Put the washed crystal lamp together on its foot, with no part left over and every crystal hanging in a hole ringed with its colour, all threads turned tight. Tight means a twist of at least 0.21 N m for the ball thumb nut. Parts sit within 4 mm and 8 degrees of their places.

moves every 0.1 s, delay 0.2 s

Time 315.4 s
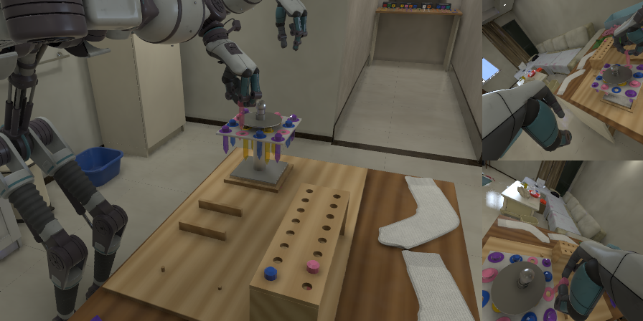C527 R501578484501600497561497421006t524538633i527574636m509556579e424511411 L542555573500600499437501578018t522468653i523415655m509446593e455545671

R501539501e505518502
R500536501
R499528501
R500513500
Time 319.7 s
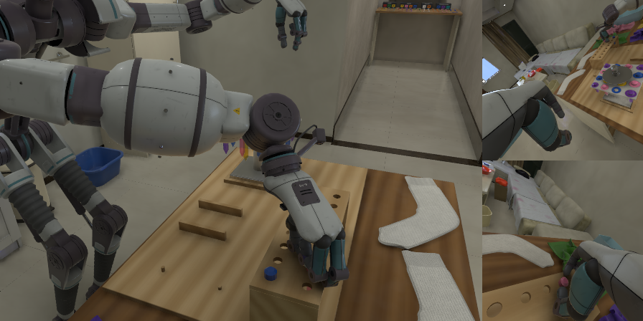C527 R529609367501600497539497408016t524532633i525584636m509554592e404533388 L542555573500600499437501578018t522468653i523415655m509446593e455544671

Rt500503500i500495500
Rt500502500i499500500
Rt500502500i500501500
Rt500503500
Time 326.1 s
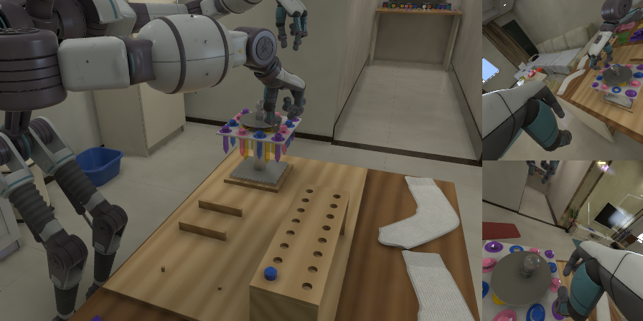C527 R529587481505600505584494553018t524532633i525584635m509555583e414530396 L543555574500600499437501578018t522468653i523415655m509446593e455544671

R489498428500528500500i500499500m500500507e464489472
R489502428500530501500m500499506e467493476
R490503430499531501500e470494480
R490505430499532501500e473496483
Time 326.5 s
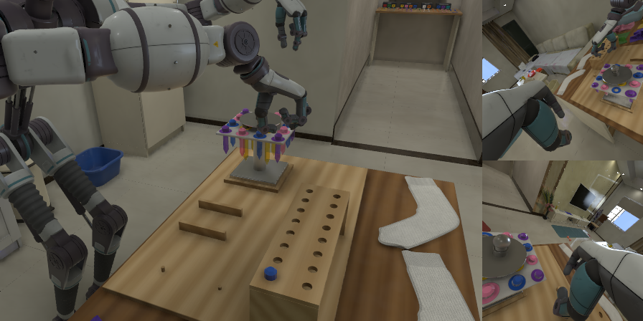C527 R525586453506600503598494519017t524532633i525584636m509555591e400526385 L542555573500600499437501578018t522468653i523415655m509446593e455544671

R490506430499532501500e477499486
R490508429499532501500e481499489
R490509429499533501500e484501491
R490509428499533501500e487502493
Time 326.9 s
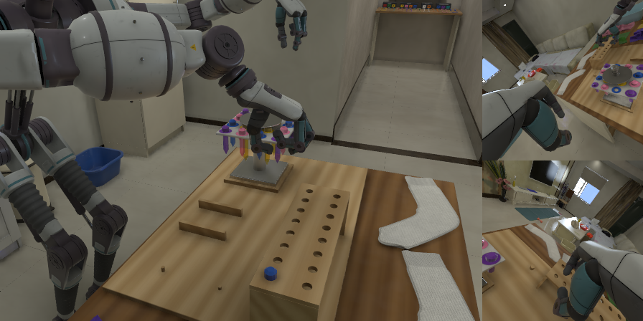C527 R520588425505600501597495475016t524532633i525584636m509554593e390525379 L542555573500600499437501578018t522468653i523415655m509446593e455544671

R490511429499533501500e493503496
R491511429498532501500e496501498
R490514431499530502500e499505499
R490517431499529502500e501508500
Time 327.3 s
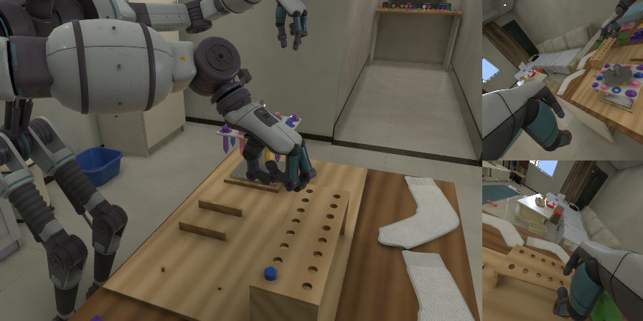C527 R516592396504600499576496435016t524532633i525584636m509554593e385526377 L542555573500600499437501578018t522468653i523415655m509446593e455544671

R491520433499527501500e503509501
R493522443499523501500e504510502
R494526459499516501500e507511503
R497528478499510501500
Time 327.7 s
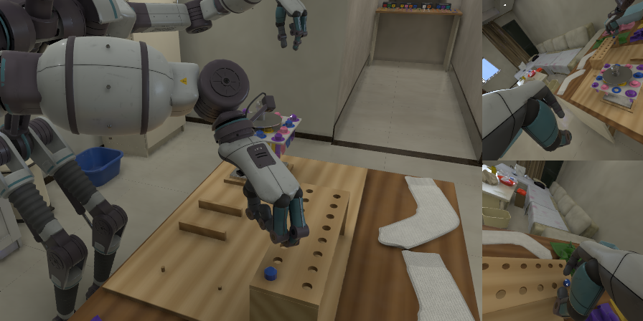C527 R512598372502600498550497413016t524532633i525584636m509554593e385529376 L542555573500600499437501578018t522468653i523415655m509446593e455544671

R500524492
R500519500
hold
hold
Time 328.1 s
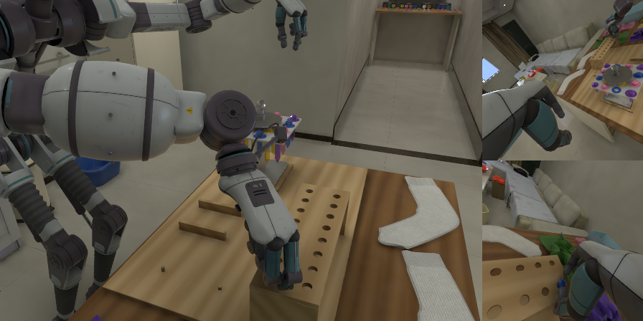C527 R511608364501600497539497408016t524532633i525584635m509554593e387534377 L542555573500600499437501578018t522468653i523415655m509446593e455544671

R500500500
hold
Rt500501500i500498500
Rt500504500i501495500
hold
Rt500504500i501495500
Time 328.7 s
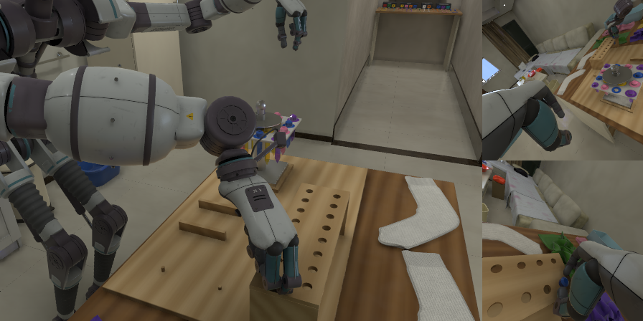C527 R511609364501600497539497408015t524533633i526583635m509554593e387534378 L542555573500600499437501578018t522468653i523415655m509446593e455544671

Ri500495500
Rt500502500i500495500
Rt500502500i500495500
Rt500499499i500499499
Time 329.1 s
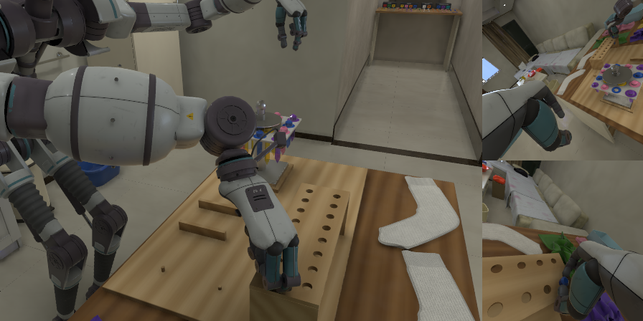C527 R511609364501600497539497408008t524537634i526577636m509554593e387534378 L542555573500600499437501578018t522468653i523415655m509446593e455544671

Rt501502498i501497498m500500497
Rt501505497i501495497m500499496
R500498500
R500490500t500507498i501493498m500500496
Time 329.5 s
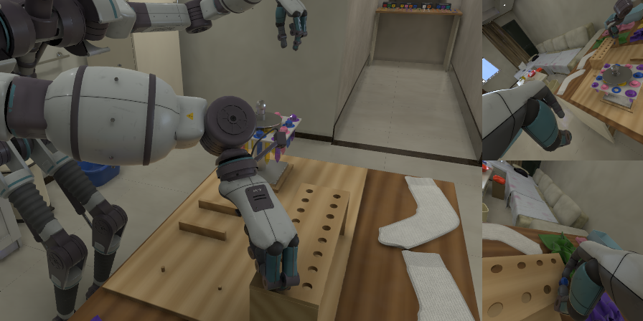C527 R511609364501600497539497408007t524537633i527575635m509554591e387534378 L542555573500600499437501578018t522468653i523415655m509446593e455544671

R500479500m500500496
R500463500m500500496e498481499
R500451501t501507498m500500496e497476499
R501450508500498500500m500500496e498477500
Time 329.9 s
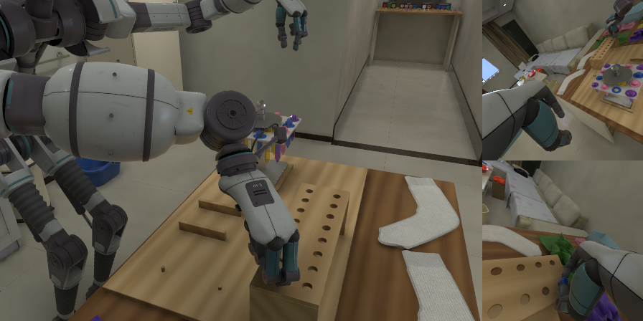C527 R511604364501600497539497408006t524538633i527574635m509554586e386531377 L542555573500600499437501578018t522468653i523415655m509446593e455544671

R501458517500496500500e498483500
R502466535500492500500m500500497e499483501
R501472551500489501500e499487501
R502472562500487500500m500501498e503485503
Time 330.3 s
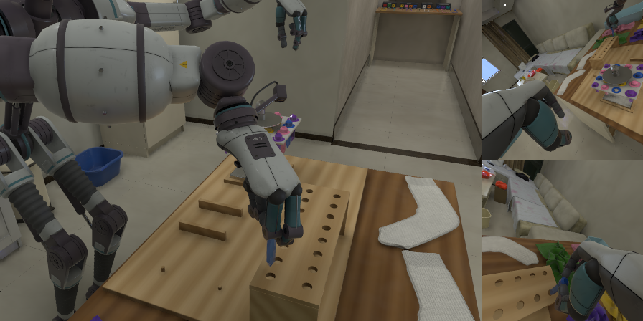C527 R511585369502600497542496409005t524538633i527574635m509554582e385523377 L542555573500600499437501578018t522468653i523415655m509446593e455544671

R501476565500486501500e505488504
R502476565501485500500m500502498e507486505
R502479566501484501500e510489506
R502481566501484500500e512491508
